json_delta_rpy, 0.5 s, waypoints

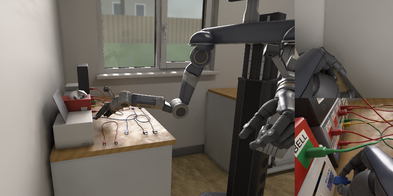R 479 -612 802, 64 -41 -66, -54 -84 0, 4, tips 10 33 124, 16 59 125, 7 45 62, -10 43 55, -22 42 51. L 526 265 995, 56 -47 -68, -65 -76 -1, 18, tips 15 -24 124, 15 -71 125, 6 -43 74, -10 -40 66, -21 -39 60. Base. Camera 934 437 1175, -60 -76 -23, -79 62 0

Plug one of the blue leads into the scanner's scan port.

{"right": {"position": {"x": -2.6, "y": 0.2, "z": -1.0}, "grip": 0.00, "thumb": {"thumb_x": 7.8, "thumb_y": 25.6, "thumb_z": -9.6}, "index": {"index_x": 5.0, "index_y": -26.4, "index_z": -11.7}, "middle": {"middle_x": 0.0, "middle_y": 0.1, "middle_z": 0.0}, "ring": {"ring_x": -0.1, "ring_y": 0.3, "ring_z": -0.2}, "little": {"little_x": 0.7, "little_y": -0.8, "little_z": 0.9}}, "left": {"position": {"x": 0.0, "y": 0.0, "z": -0.1}, "thumb": {"thumb_x": -0.1, "thumb_y": -0.1, "thumb_z": 0.0}, "index": {"index_x": -0.1, "index_y": -0.3, "index_z": -0.3}, "middle": {"middle_x": -0.1, "middle_y": -0.1, "middle_z": 0.3}, "ring": {"ring_x": -0.1, "ring_y": -0.3, "ring_z": -0.7}, "little": {"little_x": 0.2, "little_y": 0.0, "little_z": 0.2}}, "base": {"forward": 0.1, "left": 0.0, "turn_left": 0.0}}
